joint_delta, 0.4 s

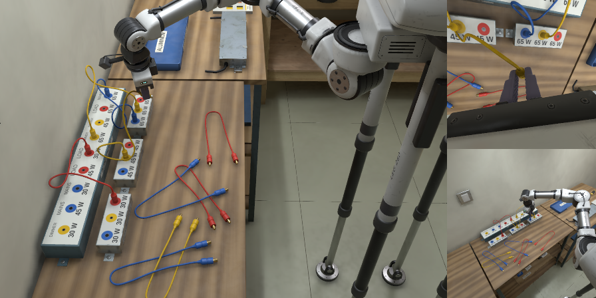R joints 51 109 -99 92 98 -90 19, 785 -101 997, 1 -25 -97, 34 -91 24, 14. Torso joints 661. Base. Camera 516 976 1804, 3 -73 -69, -100 -4 -1

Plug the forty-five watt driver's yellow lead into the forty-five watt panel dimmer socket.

R544448546491365703613487
